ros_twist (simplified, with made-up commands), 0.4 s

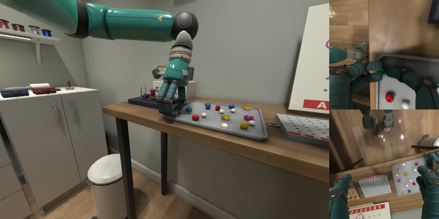R 370 41 1045, 0 0 -100, 0 100 0, 126, tips 0 -75 146, 12 74 147, -12 74 147. L 399 281 809, -22 -4 -97, 96 18 -23, 5, tips 0 11 130, 12 -11 131, -12 -10 131. Base. Camera 157 66 923, 67 68 -28, 71 -70 0

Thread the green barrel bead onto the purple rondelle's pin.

right_twist: {linear: {x: 0.000, y: 0.000, z: 0.000}, angular: {x: 0.00, y: 0.00, z: 0.00}}
right_gripper: {position: 0.126}
right_thumb: {thumb_x: 0.000, thumb_y: 0.000, thumb_z: 0.000}
right_index: {index_x: 0.000, index_y: 0.000, index_z: 0.000}
right_middle: {middle_x: 0.000, middle_y: 0.000, middle_z: 0.000}
left_twist: {linear: {x: 0.001, y: 0.008, z: 0.047}, angular: {x: 0.00, y: 0.00, z: 0.00}}
left_gripper: {position: 0.003}
left_thumb: {thumb_x: 0.000, thumb_y: -0.009, thumb_z: -0.004}
left_index: {index_x: 0.000, index_y: 0.003, index_z: -0.001}
left_middle: {middle_x: 0.000, middle_y: -0.006, middle_z: -0.001}
cmd_vel: {linear: {x: 0.000, y: 0.000}, angular: {z: 0.000}}
